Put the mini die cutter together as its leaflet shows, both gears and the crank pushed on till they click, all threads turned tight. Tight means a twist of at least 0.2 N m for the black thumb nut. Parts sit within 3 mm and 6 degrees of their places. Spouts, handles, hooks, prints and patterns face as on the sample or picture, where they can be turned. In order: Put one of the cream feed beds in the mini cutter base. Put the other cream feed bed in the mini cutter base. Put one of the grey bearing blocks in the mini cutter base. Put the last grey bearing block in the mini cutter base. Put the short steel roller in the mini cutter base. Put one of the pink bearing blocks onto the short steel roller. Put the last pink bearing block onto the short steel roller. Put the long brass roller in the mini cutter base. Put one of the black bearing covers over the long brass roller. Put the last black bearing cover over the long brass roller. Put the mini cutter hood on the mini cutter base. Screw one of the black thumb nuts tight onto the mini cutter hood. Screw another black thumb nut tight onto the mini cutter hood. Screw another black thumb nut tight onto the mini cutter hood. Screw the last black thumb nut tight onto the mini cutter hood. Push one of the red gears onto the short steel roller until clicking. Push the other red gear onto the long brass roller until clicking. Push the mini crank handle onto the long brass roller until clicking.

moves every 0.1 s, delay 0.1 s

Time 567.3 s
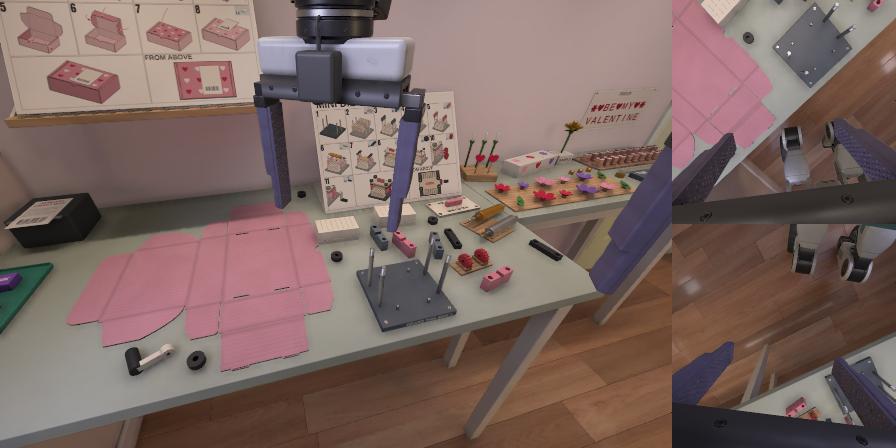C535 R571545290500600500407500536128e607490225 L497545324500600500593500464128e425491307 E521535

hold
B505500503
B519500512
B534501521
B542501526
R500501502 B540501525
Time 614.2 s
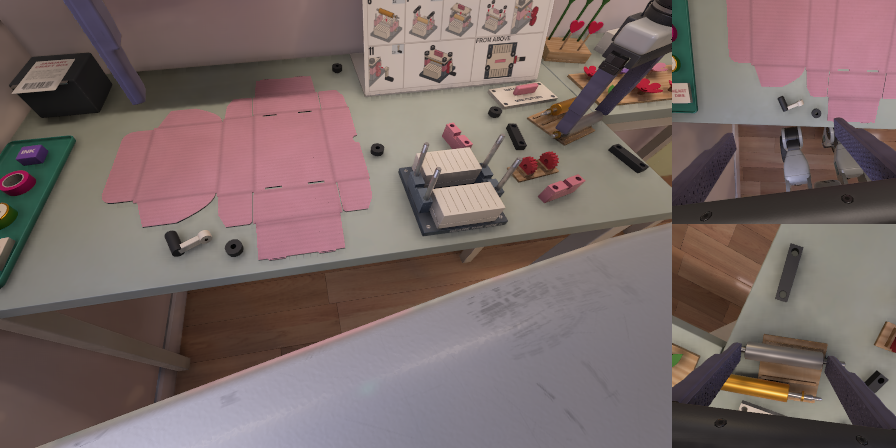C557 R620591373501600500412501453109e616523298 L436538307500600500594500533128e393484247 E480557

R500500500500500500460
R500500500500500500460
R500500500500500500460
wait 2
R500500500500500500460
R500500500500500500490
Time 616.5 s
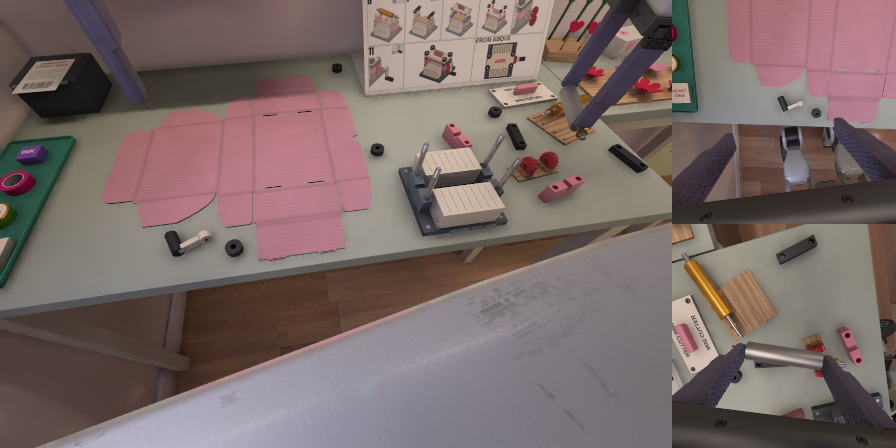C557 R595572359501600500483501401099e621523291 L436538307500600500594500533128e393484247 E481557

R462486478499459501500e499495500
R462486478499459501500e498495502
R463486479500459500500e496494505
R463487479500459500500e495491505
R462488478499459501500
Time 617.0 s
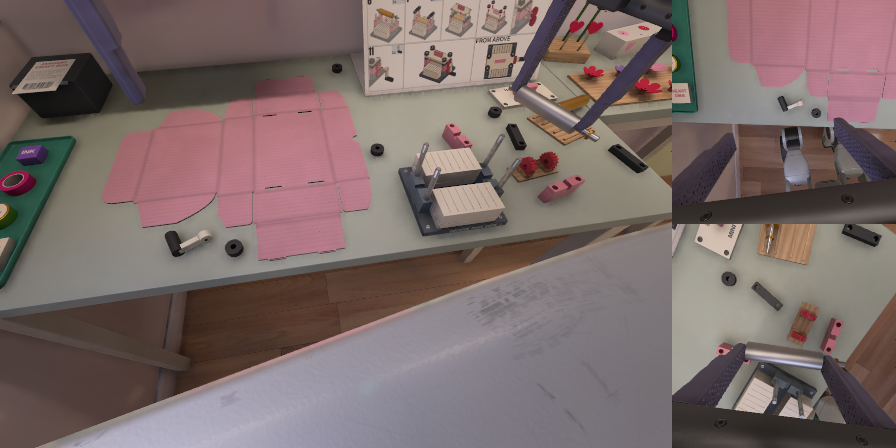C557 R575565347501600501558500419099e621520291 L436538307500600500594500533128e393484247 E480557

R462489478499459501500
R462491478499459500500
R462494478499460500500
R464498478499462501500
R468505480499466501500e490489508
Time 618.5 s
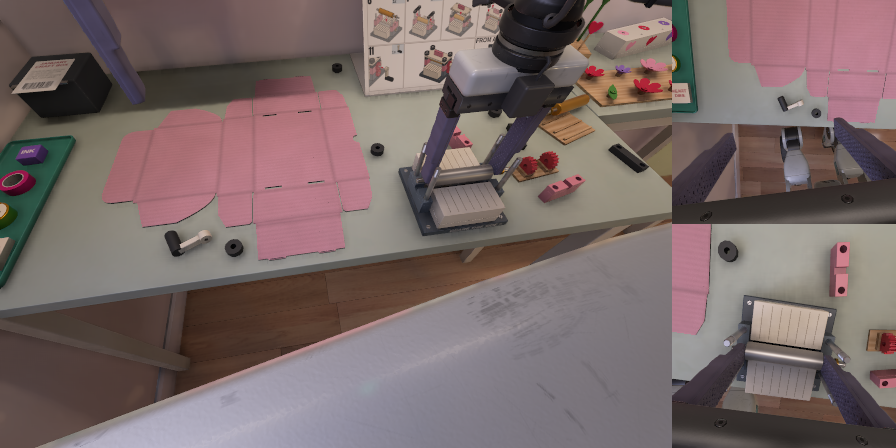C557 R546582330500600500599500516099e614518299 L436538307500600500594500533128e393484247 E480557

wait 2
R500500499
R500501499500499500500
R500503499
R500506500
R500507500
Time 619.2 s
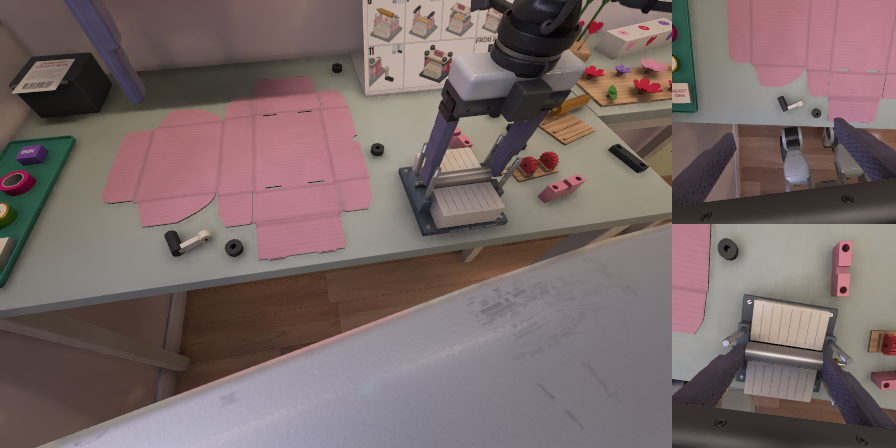C557 R546583329500600500599500517099e614519299 L436538307500600500594500533128e393484247 E480557

R500505500
R500502500
hold
hold
R500500500500500500510
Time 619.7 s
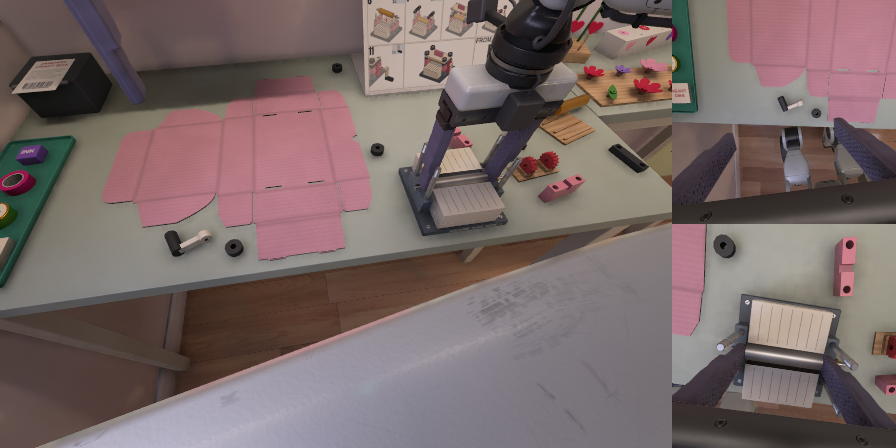C557 R546586329500600500599500516099e614519299 L436538307500600500594500533128e393484247 E480557

R500500500500500500506
hold
R500500500500500500500
hold
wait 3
R500489500
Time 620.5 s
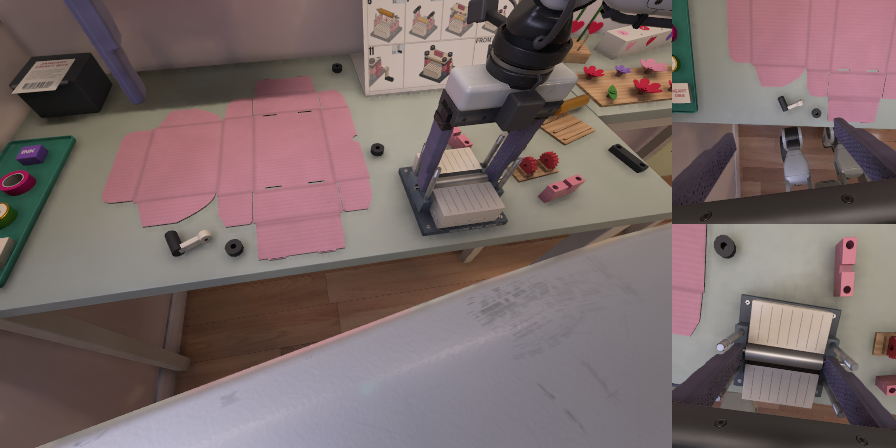C557 R546586329500600500599500516105e615520299 L436538307500600500594500533128e393484247 E480557

R500476500
R499466500e498487499
R500462501500500500460
R501468503500499500460
R503479509500498499460
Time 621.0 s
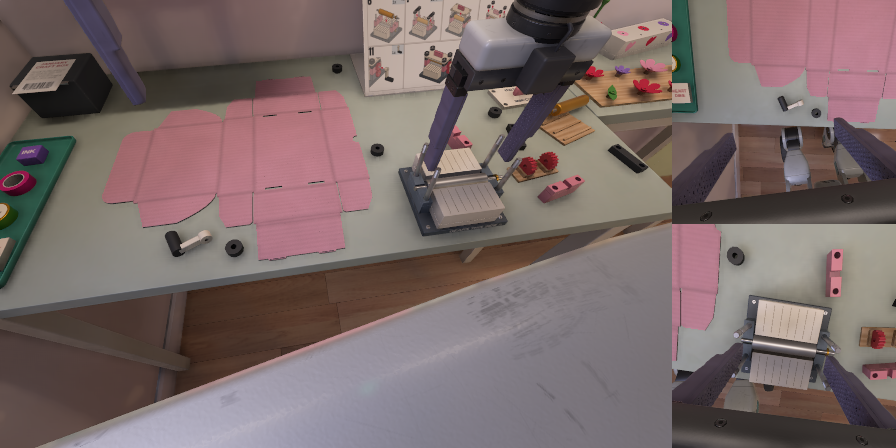C557 R546573330500600500599500516105e614515299 L436538307500600500594500533128e393484247 E480557

R509488524500497498460
R514495538500494498460
R515509548500492498468
R515523551500492499500
R513535545500493501500e492506510
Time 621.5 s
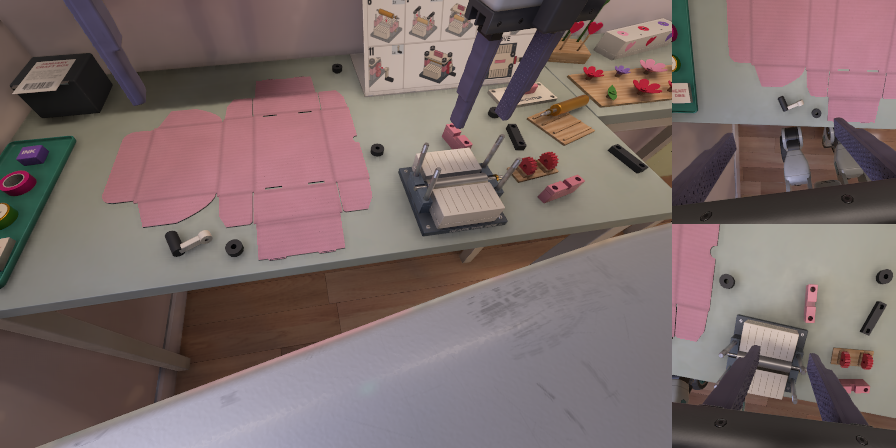C557 R551568345502600500597498525051e610514303 L436538307500600500594500533128e393484247 E481557

R510540536501495502500
R506534523501497501500
R503525512501498500500
R500513504
R500504501
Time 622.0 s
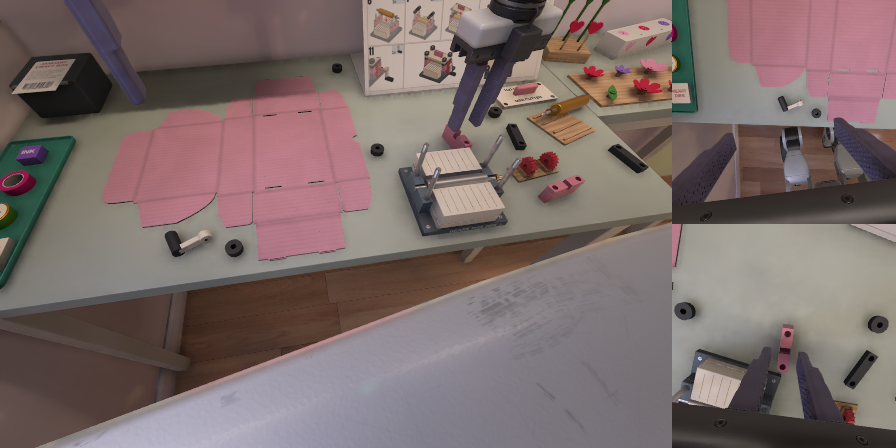C557 R555585361500600499594500533033e607517307 L436538307500600500594500533128e393484247 E480557

hold
hold
R500508500500500501500
R500516500
R500518500
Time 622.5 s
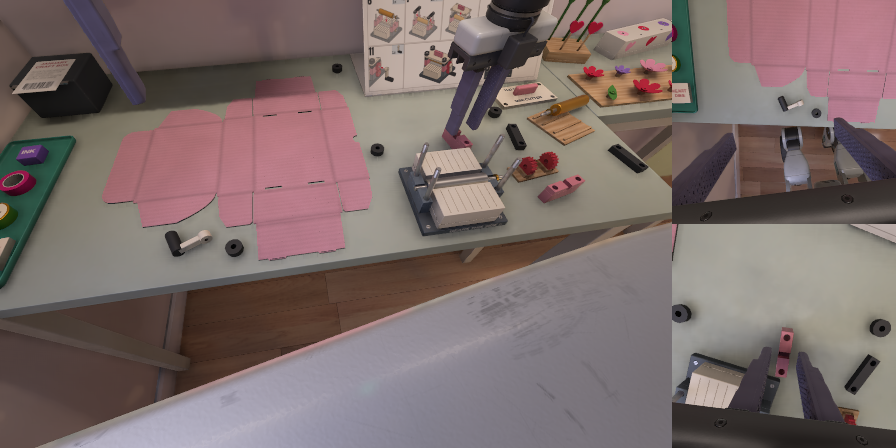C557 R555587362500600500594500533033e607518307 L436538307500600500594500533128e393484247 E480557

R500515500
R500509500
R500503500
hold
R500500500500500500466
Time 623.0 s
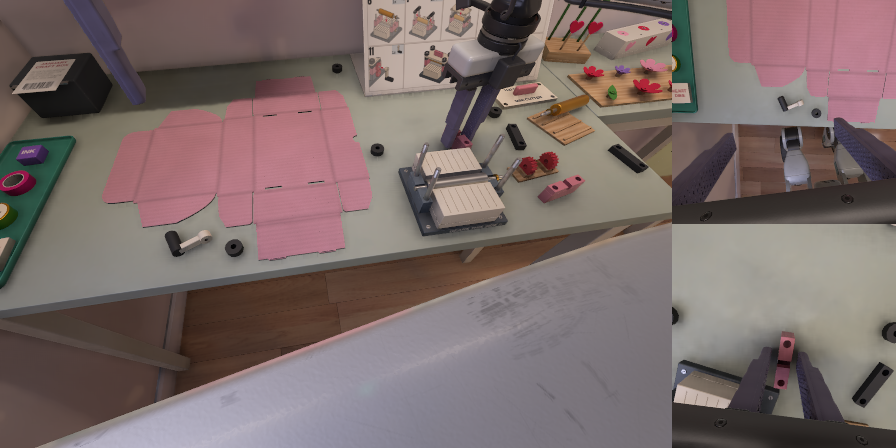C557 R555594362500600500594500533033e607520307 L436538307500600500594500533128e393484247 E480557

hold
hold
hold
hold
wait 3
R500490500
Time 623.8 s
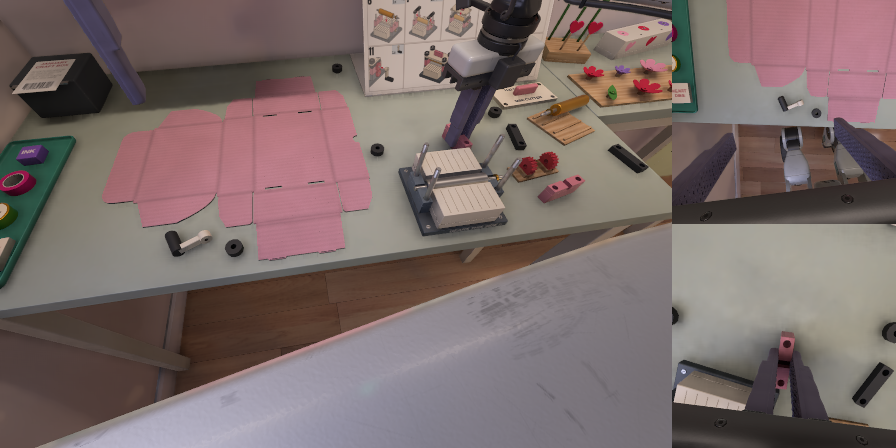C557 R555594362500600500594500533015e607520307 L436538307500600500594500533128e393484247 E480557

R500479499
R501466496501501500500
R501456493500502500500e503486493
R501450485500503500500e503483492
R502450476499505500500
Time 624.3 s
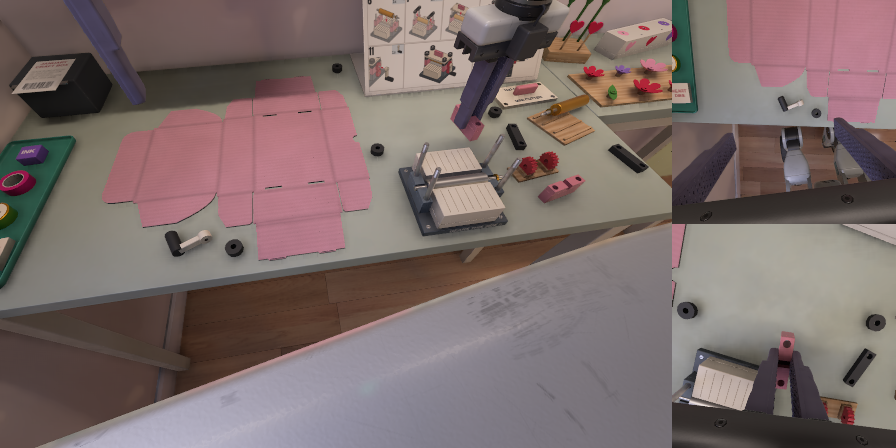C557 R556580360499600501595501532015e608517305 L436538307500600500594500533128e393484247 E481557

R505462463499507500500
R508476454499507500500
R509490454499507499500
R508499460499507499500
R505506472498505500500
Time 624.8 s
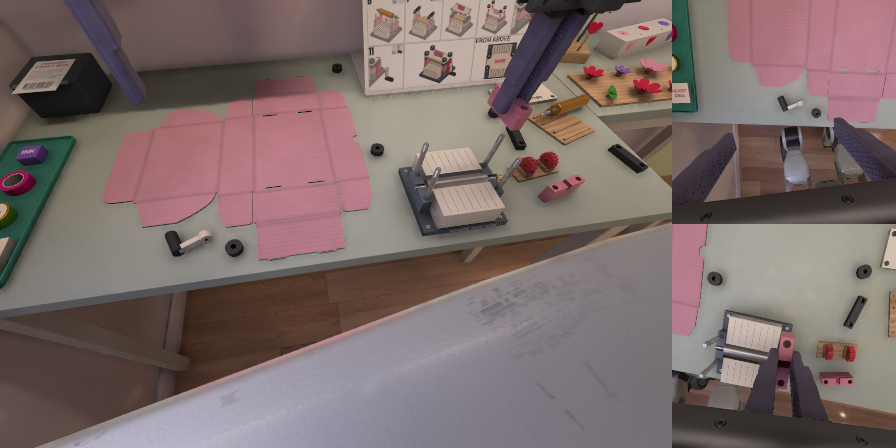C557 R559562340500600501598500521015e616516296 L436538307500600500594500533128e393484247 E480557

R503509485498503500500
R501510494
R500508498
R500504500
hold
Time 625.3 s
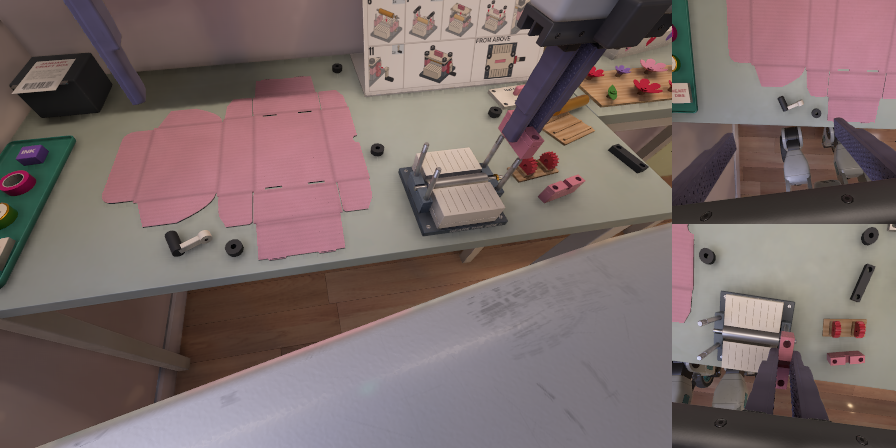C557 R560566332500600500599500516015e620520292 L436538307500600500594500533128e393484247 E481557

hold
R500502500
R500504500
R500506500
R500507501500500501500
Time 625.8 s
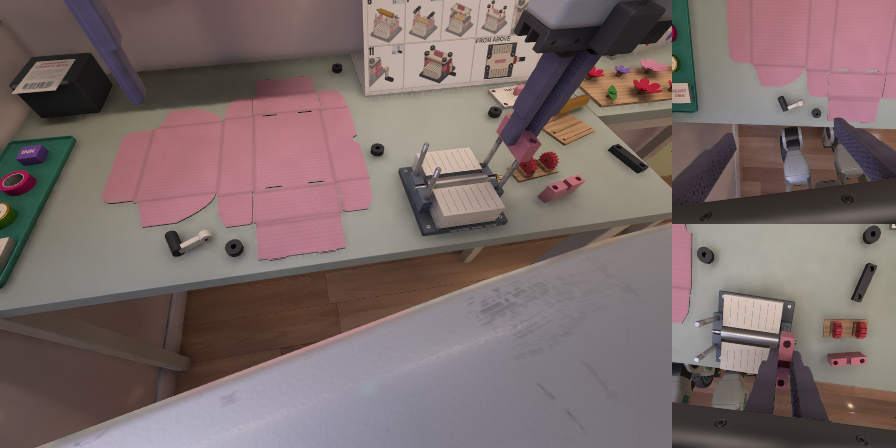C557 R560568332500600499599500516015e620520292 L436538307500600500594500533128e393484247 E480557

R501507501499500502500
R501507501
R500508501499500501500
R500508501
R500505501
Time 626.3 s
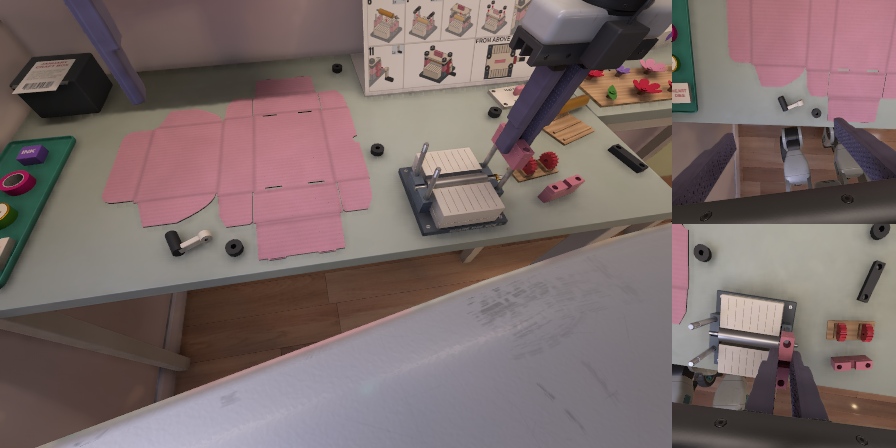C557 R560572332498600498599503516015e621522291 L436538307500600500594500533128e393484247 E481557

hold
hold
R500507500501500499500
R500514500503500498500
R500520500
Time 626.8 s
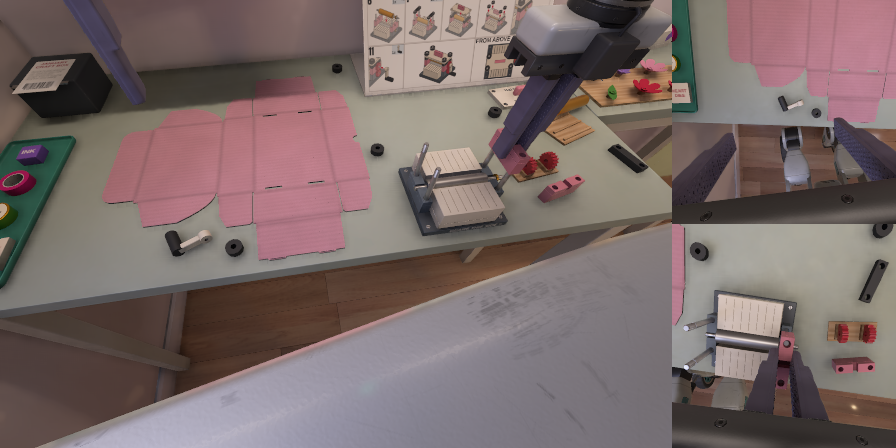C557 R560575332499600499599501516015e621523291 L436538307500600500594500533128e393484247 E481557

R500522499
R500519500
R500513500
R500506500
hold
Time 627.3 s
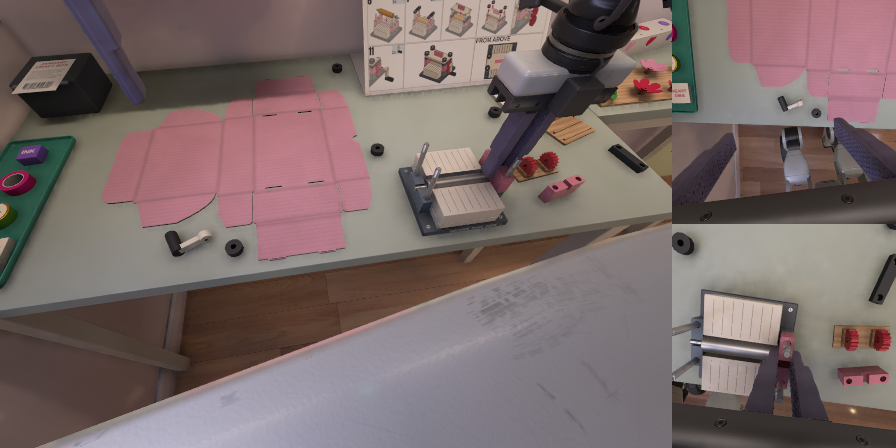C557 R560584332500600500599500516015e622526290 L436538307500600500594500533128e393484247 E480557

R500501500
hold
R500501500500500500510
R500501500500500500509
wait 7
R500489500
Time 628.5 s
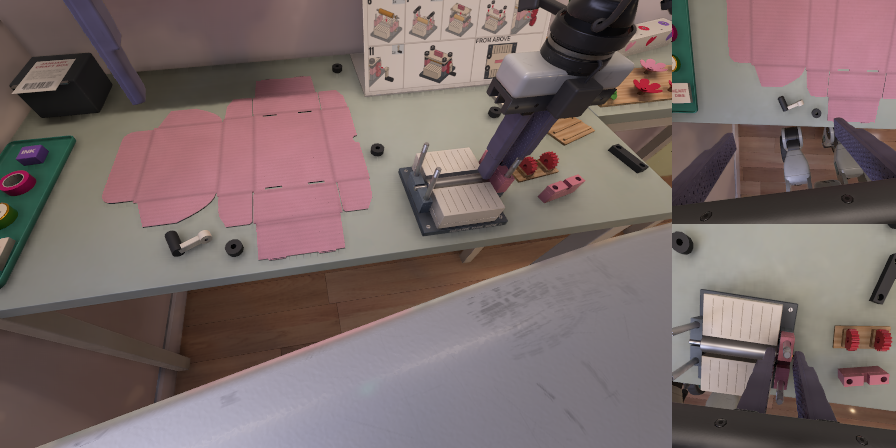C557 R560584332500600500599500516024e622526290 L436538307500600500594500533128e393484247 E480557

R500477500500500500540
R502465500500499500540e498489501
R508459500500498501540e499488498
R524469502499495503540e507502488
R539486502498491504539
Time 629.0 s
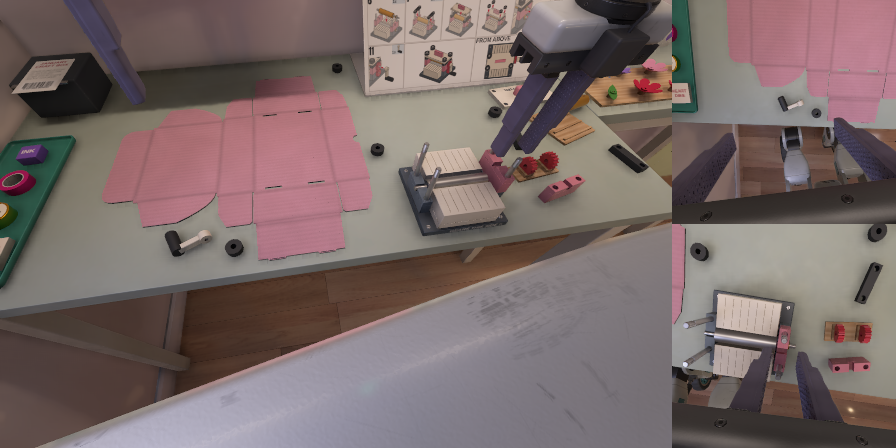C557 R562570332499600500599501517043e622522290 L436538307500600500594500533128e393484247 E481557

R548510502499490502500
R549528501500491499500
R543538499501493496500
R534539497501494496500
R523531497501495497500
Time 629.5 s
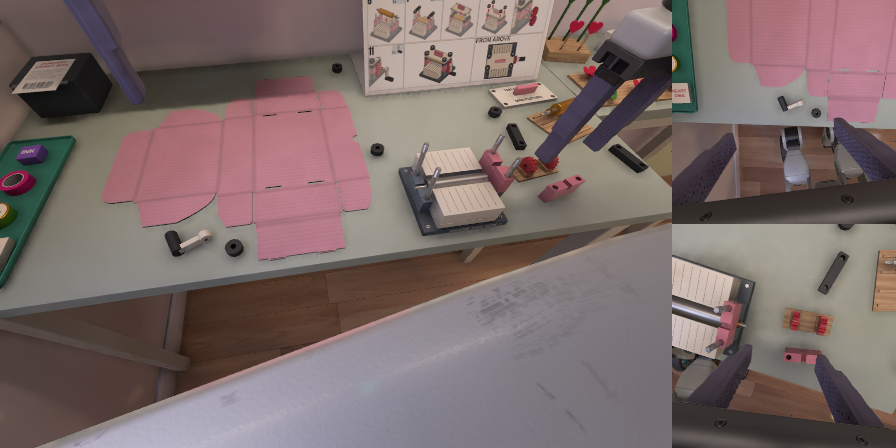C557 R585576333497600499595504532082e629535276 L436538307500600500594500533128e393484247 E481557

R514521499501497498500
R506510500
R502503500500500499500
hold
hold
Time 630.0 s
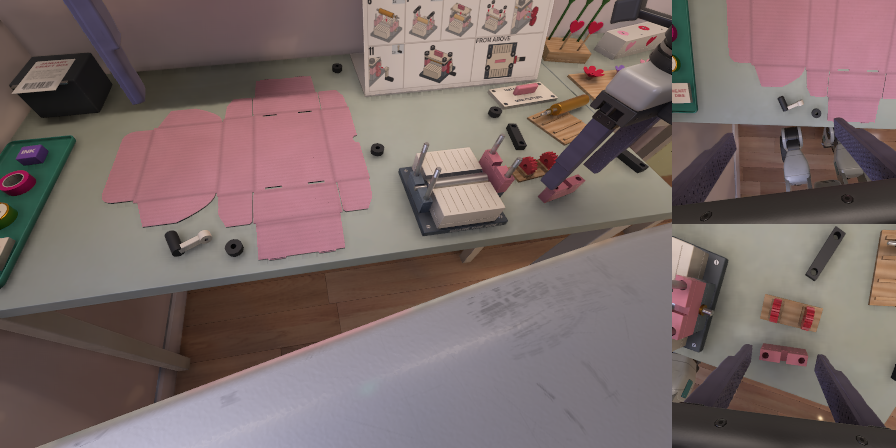C557 R592586332500600500593500537082e630540270 L436538307500600500594500533128e393484247 E480557

R499508499
R499516499
R500518500
R500515500
R500508500
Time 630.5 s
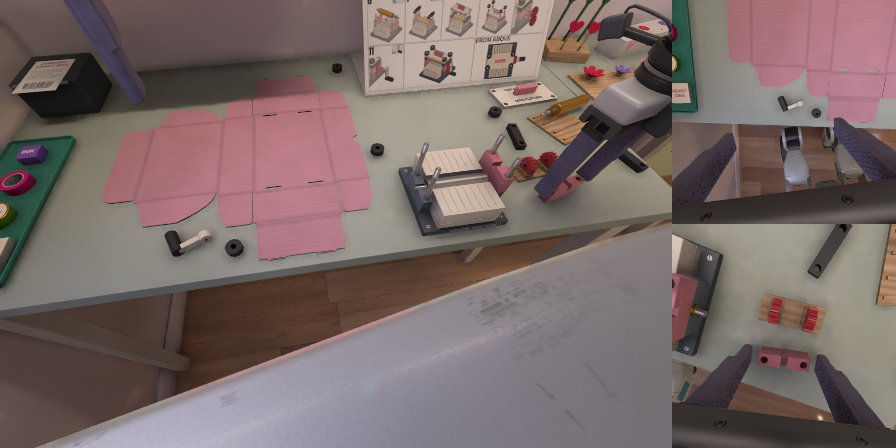C557 R592592332500600500593500537082e630540269 L436538307500600500594500533128e393484247 E480557

hold
R500500500
R500500500500500500460
R500500500500500500460
R500500500500500500460
R500500500500500500460
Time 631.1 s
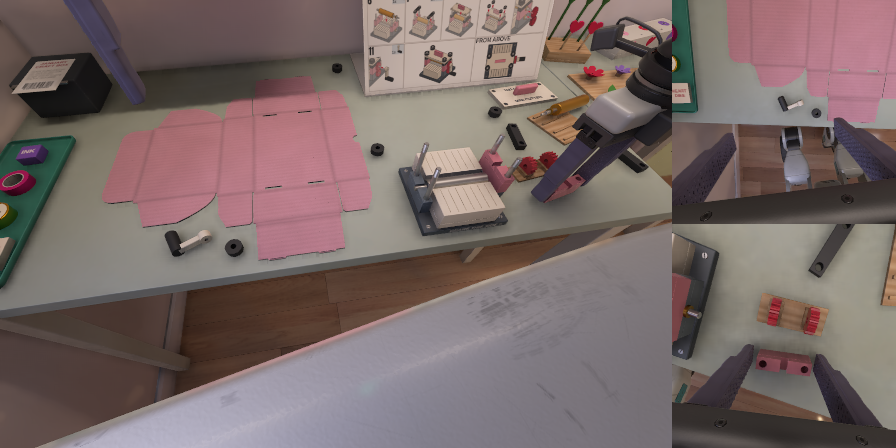C557 R592594332500600500593500537067e631540269 L436538307500600500594500533128e393484247 E480557

R500500500500500500490
R500500500500500500490
R500500500500500500490
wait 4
R500492500
R498484500500499500500
R491480498500494500500
R483477495500488499500
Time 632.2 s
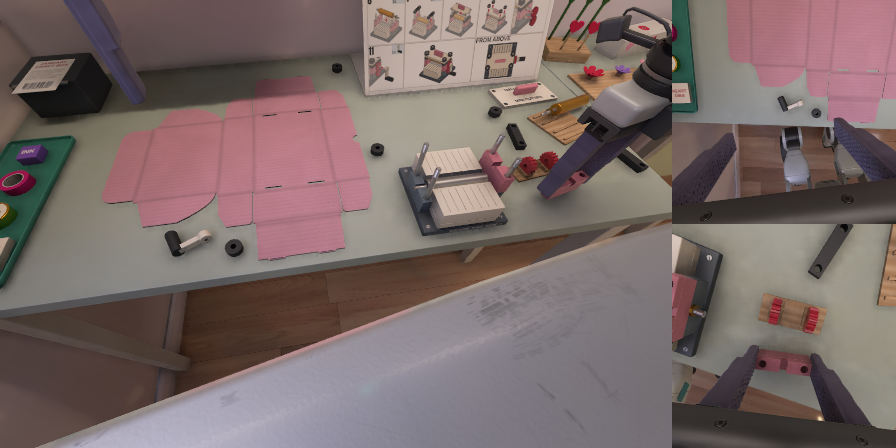C557 R592590332500600500593500538065e630540269 L436538307500600500594500533128e393484247 E480557

R473469492499481498500
R465462490499475498500
R460459488498471498500
R457459488498469499500
R451467492498466500500e480462532
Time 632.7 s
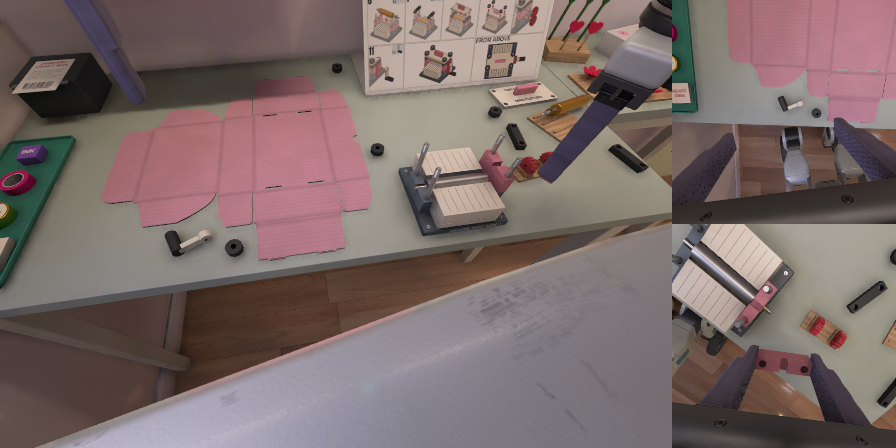C557 R576572327504600500571498570065e627531281 L436538307500600500594500533128e393484247 E481557

R445479496498464501500e474460533
R440489500498465502500
R438498503499466503500
R443502505500470504500
R451504505500475504500
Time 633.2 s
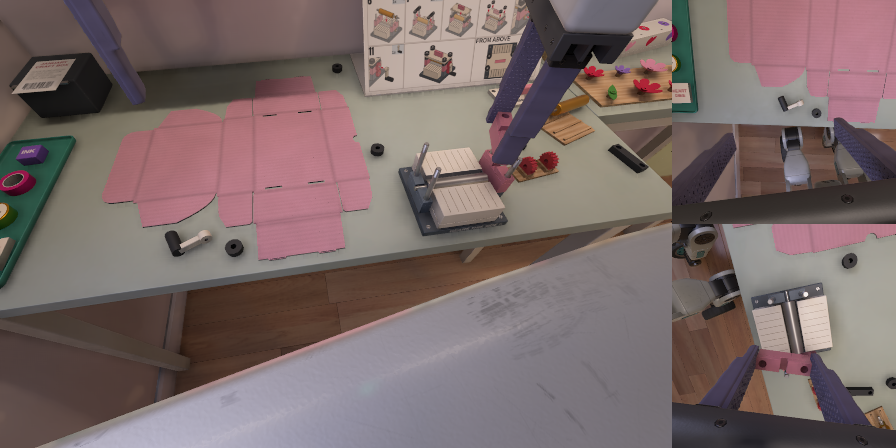C557 R546562325504600499513500599065e612511299 L436538307500600500594500533128e393484247 E481557

R466507504500483503500e479490515
R481509503500491502500
R492509502500496502500
R498508501
hold
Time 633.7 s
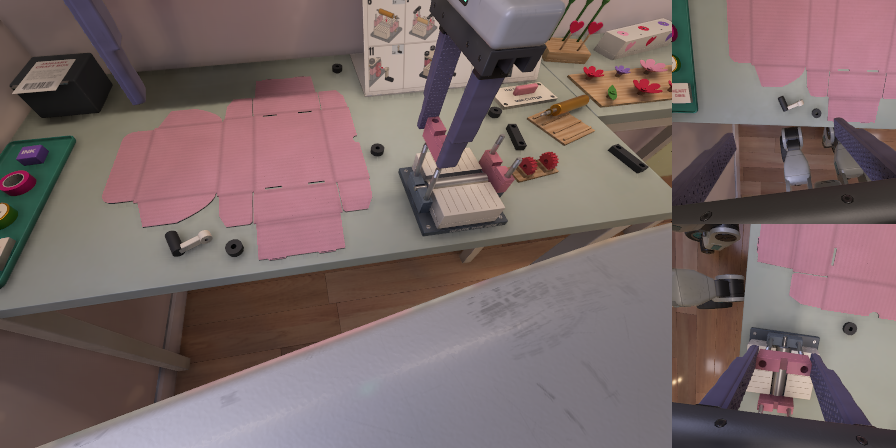C557 R530566327500600500484500599065e602507307 L436538307500600500594500533128e393484247 E481557

R500501500
hold
hold
R501502501
R501504501
R501505500
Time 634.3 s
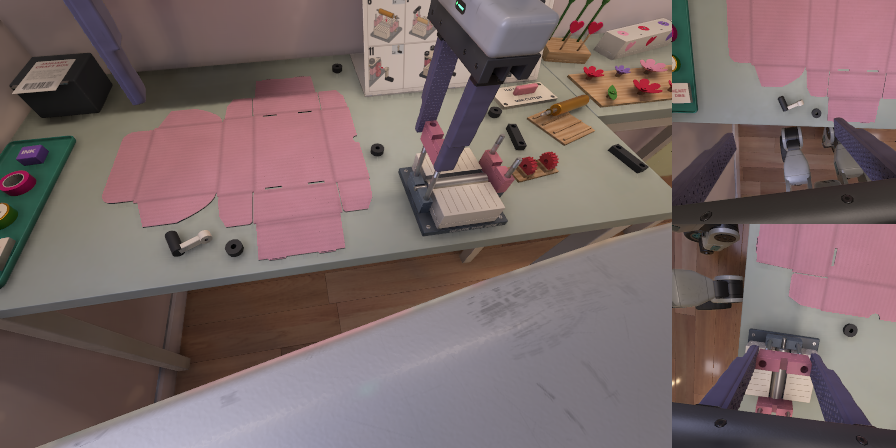C557 R530567327500600500484500599065e602508307 L436538307500600500594500533128e393484247 E480557

R500506500
R500507501499500501500
R501508501498500501500
R501508501
R501507501
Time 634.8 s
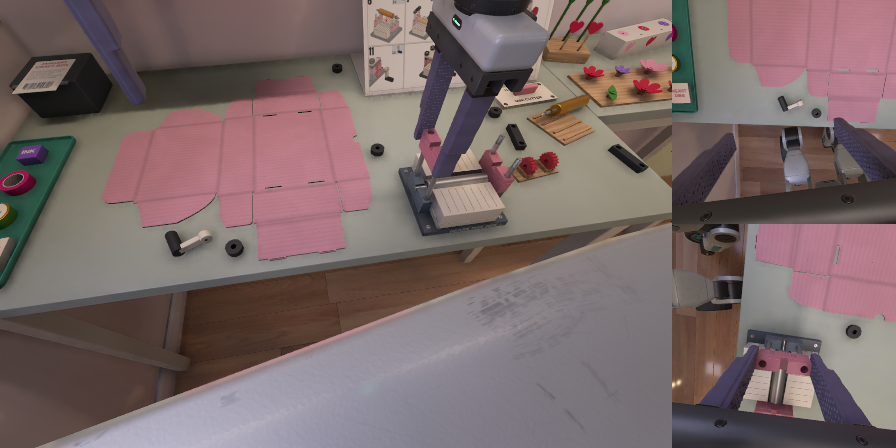C557 R530571327499600498484502599065e603510308 L436538307500600500594500533128e393484247 E481557

R501505500500500500500
hold
hold
hold
R500506500502500499500
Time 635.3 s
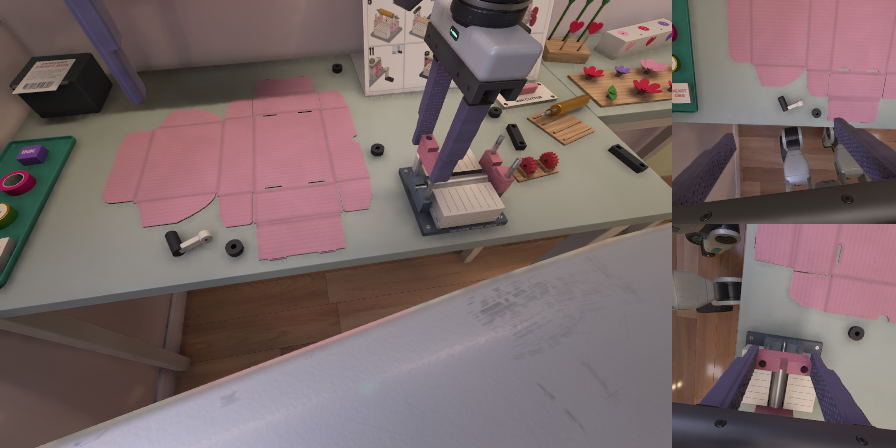C557 R530573327498600497484502599065e604511308 L436538307500600500594500533128e393484247 E480557

R500513499503500498500
R500520499
R500523500
R500519500500500500500
R500513500
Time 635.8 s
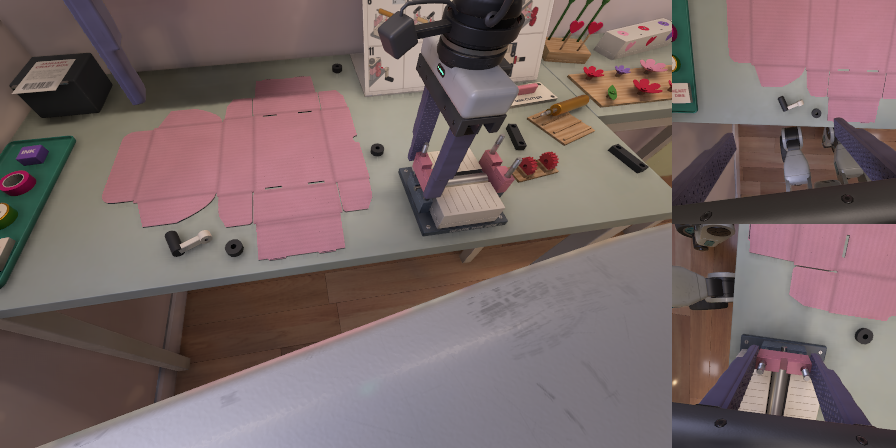C557 R530582327500600500484500599065e603513309 L436538307500600500594500533128e393484247 E481557

R500506500
R500502500
hold
hold
R500501500500500500510
R500501500500500500508
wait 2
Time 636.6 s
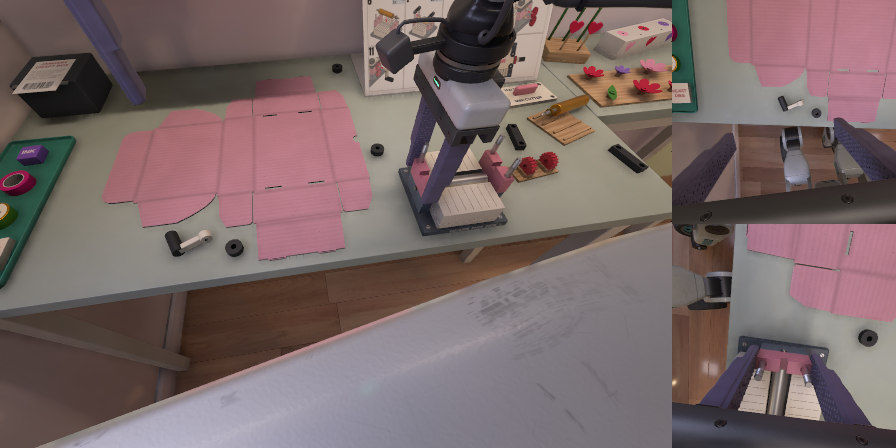C557 R530584327500600500484500599069e603514309 L436538307500600500594500533128e393484247 E481557

hold
hold
hold
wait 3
R500489500
R500478500e499489497
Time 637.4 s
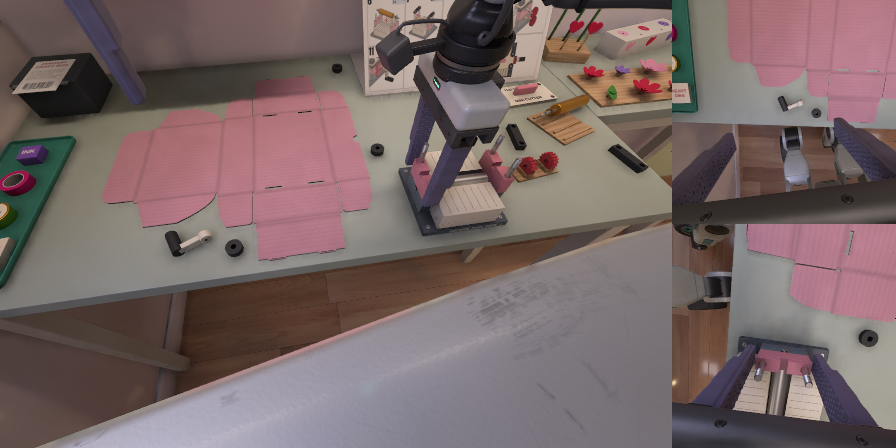C557 R530584327500600500484500599073e603515309 L436538307500600500594500533128e393484247 E481557

R500469500
R500466500
R504474502
R511484506499499499465
R525491512498497498500
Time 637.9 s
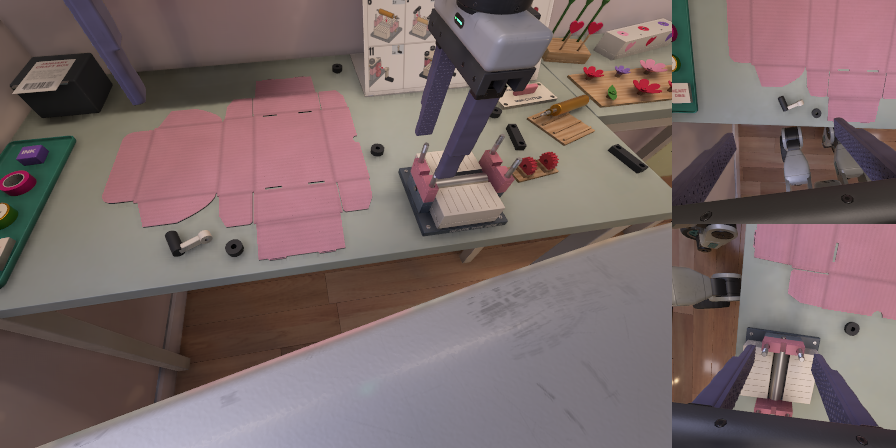C557 R532569328500600500484500599073e603509307 L436538307500600500594500533128e393484247 E481557

R538493518498496497500
R548495524498496497500e519509485
R554497528499495496500
R555500531500495496500
R554504533500495496500
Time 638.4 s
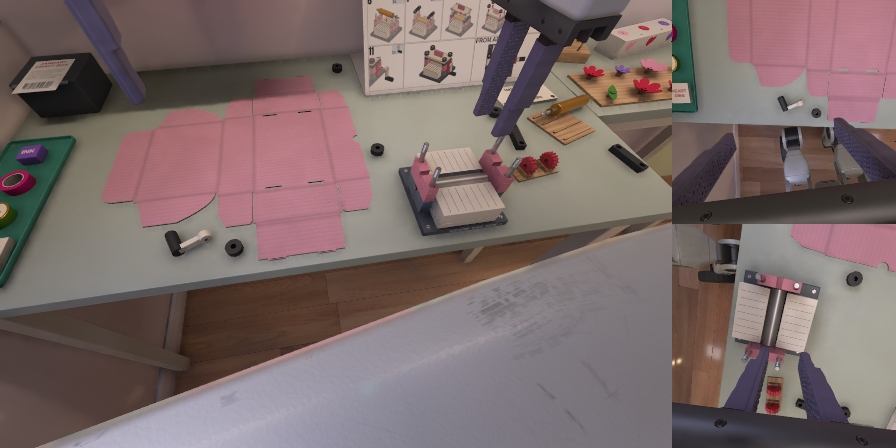C557 R555565340505600497476504597038e612514301 L436538307500600500594500533128e393484247 E480557

R552511536501495496500
R550517538503495496500
R548520539504496496500e505505495
R547522539505496496500
R547521540505496496500
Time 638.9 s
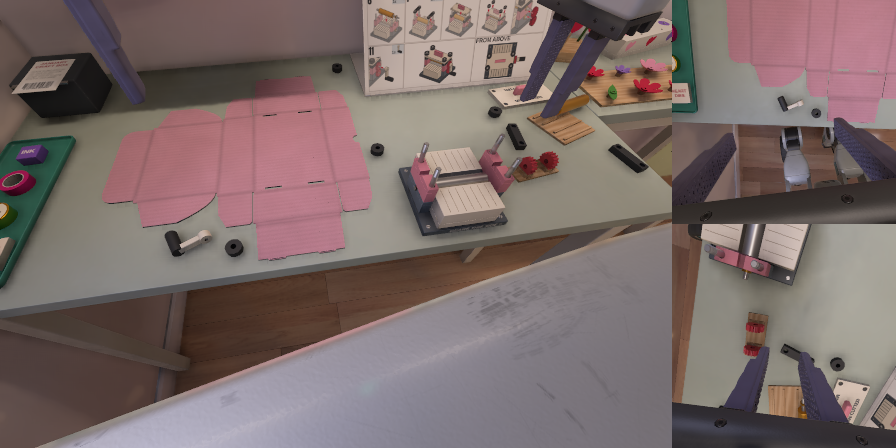C557 R583573360510599500468503595038e616519297 L436538307500600500594500533128e393484247 E480557

R548520540504495496500
R549517540504495496500
R550515538504496496500
R547512535503496496500
R541510531502496496500
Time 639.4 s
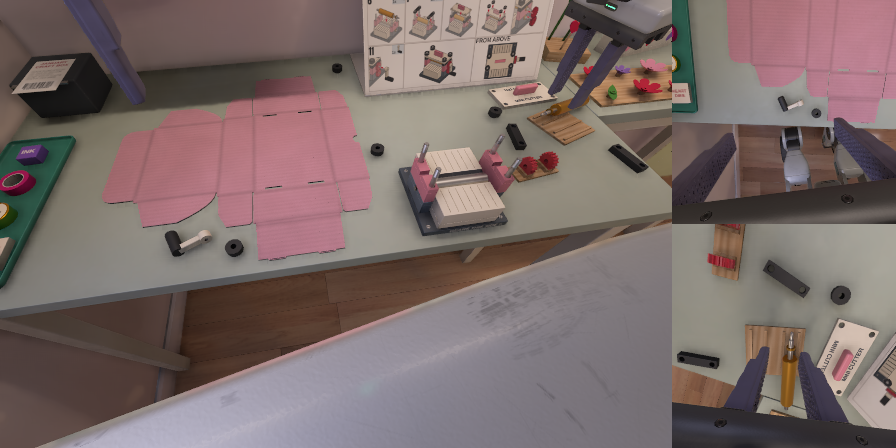C557 R610583380516599506461500592038e614522301 L436538307500600500594500533128e393484247 E481557

R530508524502497497500
R519506516502498498500
R509503509
hold
hold
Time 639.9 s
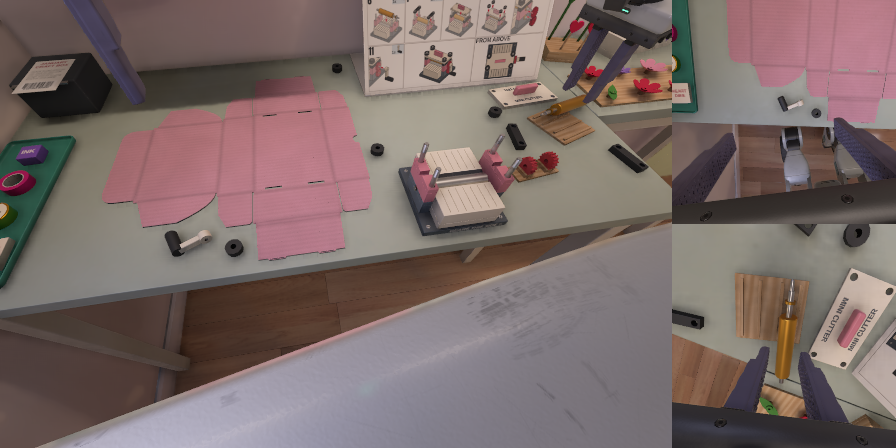C557 R622586389518598508457500590038e607523308 L436538307500600500594500533128e393484247 E480557

hold
R500508500
R500515500500501500500
R500517500500502500500
R499514500
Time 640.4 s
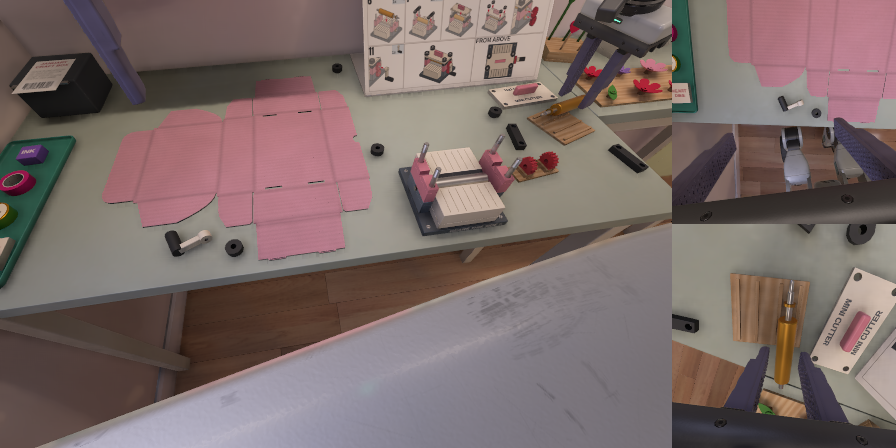C557 R622590389519598508458500591038e607524308 L436538307500600500594500533128e393484247 E481557

R499509499
R500503500
hold
R500500500500500500462
R500500500
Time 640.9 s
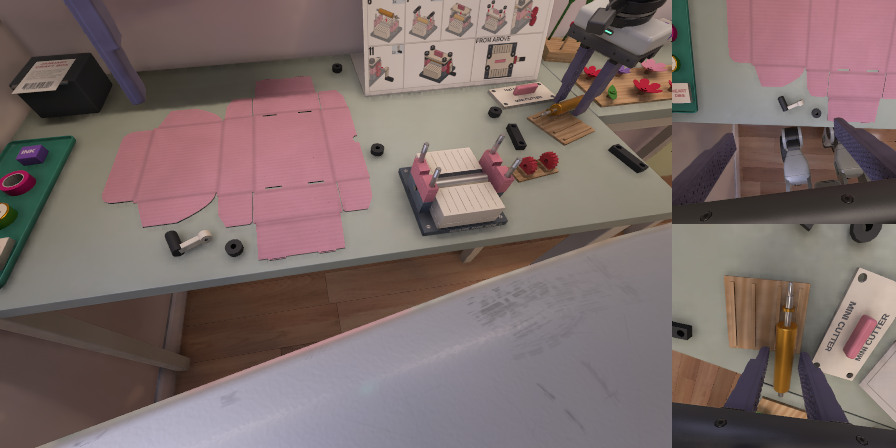C557 R622593389519598509459500591038e608525308 L436538307500600500594500533128e393484247 E481557

hold
hold
hold
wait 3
R499491500
R497482498e501490497
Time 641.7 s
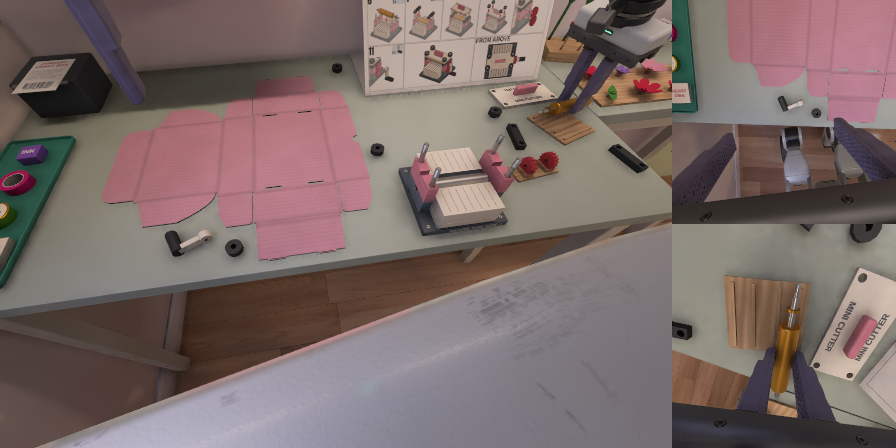C557 R622593388519598508459500591023e608525308 L436538307500600500594500533128e393484247 E481557

R486476491500501500500
R475475481500503500500
R464475472500504500500
R455474466500505501500
R451474464500505501500
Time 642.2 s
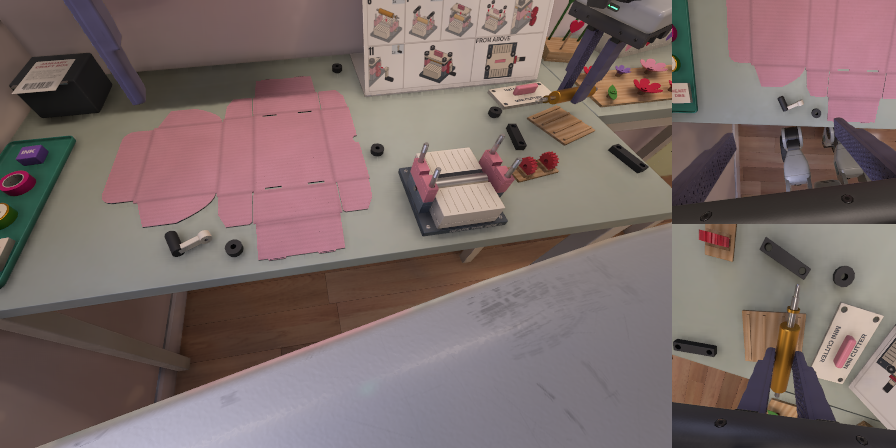C557 R609581379520598508463500593023e613521302 L436538307500600500594500533128e393484247 E480557

R451475463500505501500
R450476462499505501500
R450478462499505501500e498491500
R449481462499505500500e495488503
R449483461499506500500e492488506
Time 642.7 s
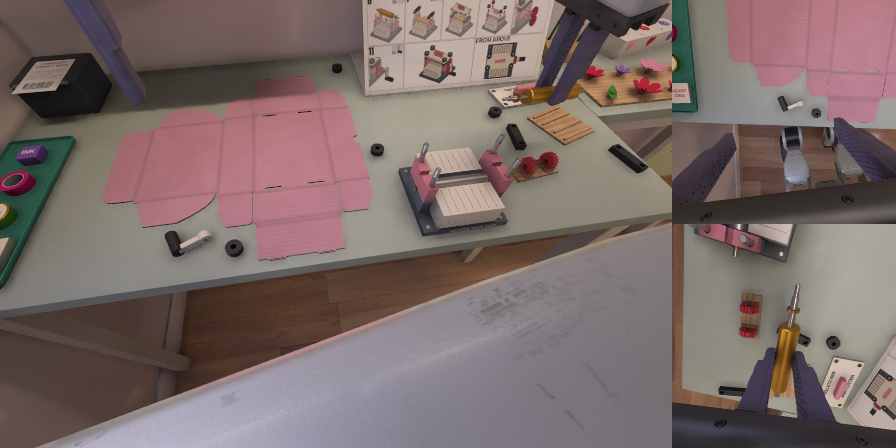C557 R582569359520598507472499596023e616519297 L436538307500600500594500533128e393484247 E480557

R449486460499506501500e489486508
R449490459499505501500
R449495458499504500500
R452500460499504500500
R463509469499504501500
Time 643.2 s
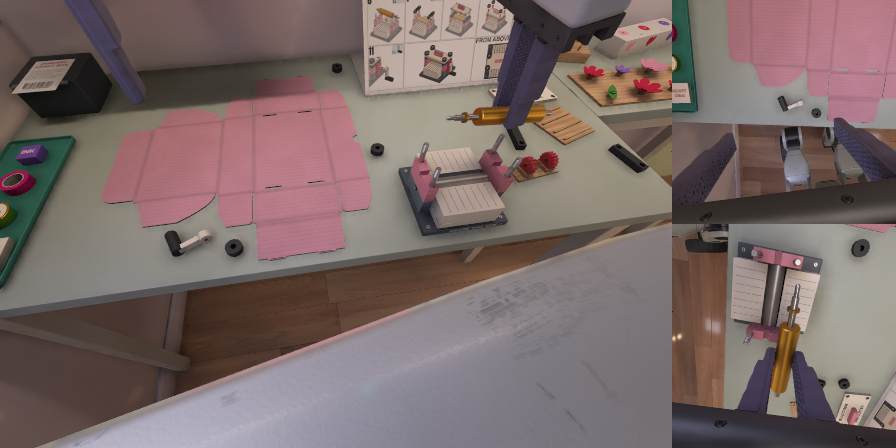C557 R555564337521598505481499598023e609511302 L436538307500600500594500533128e393484247 E480557

R475519479499503501500
R487525489e494502506
R496525497e499503502
R499518500e501505501
R500510500
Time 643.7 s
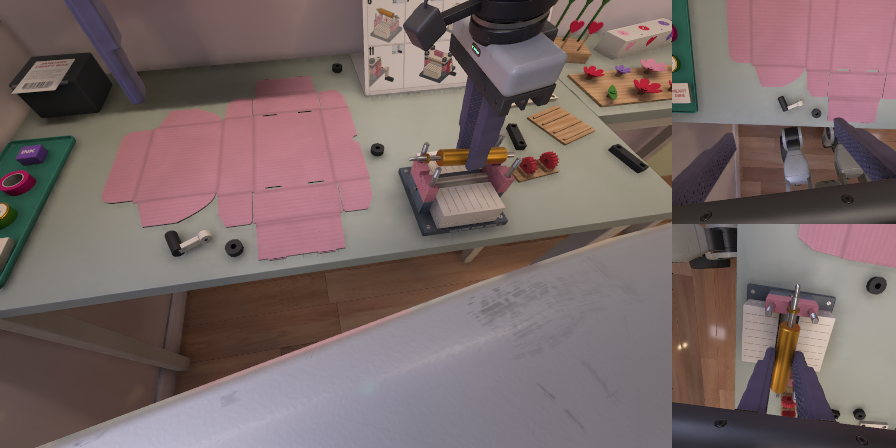C557 R546575330521598503484500599023e604510307 L436538307500600500594500533128e393484247 E481557

R500504500
hold
R500499500
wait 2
R500500500
R500502500
R500504499
